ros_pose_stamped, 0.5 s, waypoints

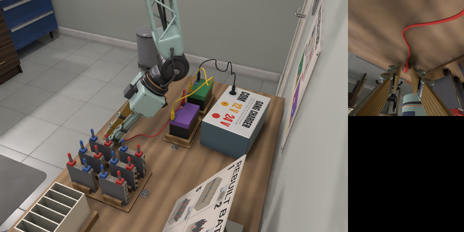R 429 -329 29, -34 51 -79, -83 -56 0, 27. Base. Camera -142 -784 715, 71 28 -64, 38 -92 2
pose: {position: {x: 0.4294, y: -0.3290, z: 0.0288}, orientation: {x: -0.834, y: 0.445, z: 0.287, w: 0.153}}
gripper: {position: 0.0270}
base: {forward: 0.0000, left: 0.0000, turn_left: 0.000}

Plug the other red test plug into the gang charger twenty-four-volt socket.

pose: {position: {x: 0.4290, y: -0.3299, z: 0.0288}, orientation: {x: -0.834, y: 0.446, z: 0.287, w: 0.153}}
gripper: {position: 0.0002}
base: {forward: -0.0001, left: 0.0000, turn_left: 0.000}
